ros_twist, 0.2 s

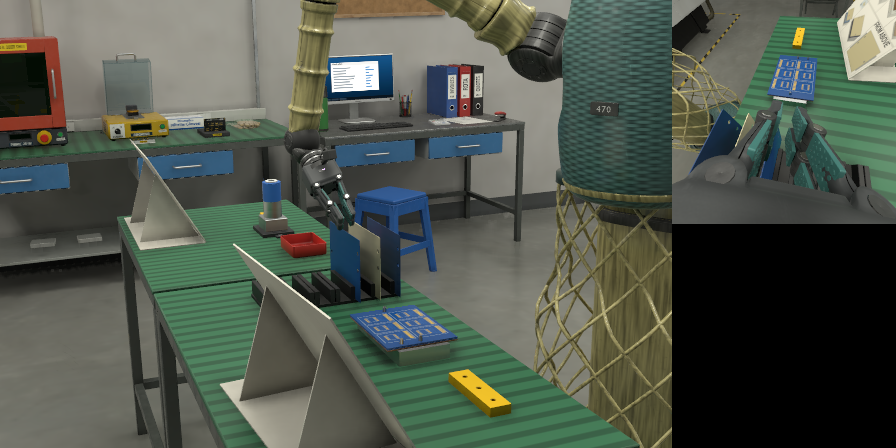R 487 -474 1009, 18 73 -66, 86 -45 -26, 16. Base. Camera 1854 771 1468, -71 -66 -25, -68 74 -2

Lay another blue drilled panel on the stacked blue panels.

twist: {linear: {x: -0.133, y: -0.132, z: -0.020}, angular: {x: -0.27, y: -0.57, z: -0.01}}
gripper: {position: 0.016}
cmd_vel: {linear: {x: 0.000, y: 0.000}, angular: {z: 0.00}}
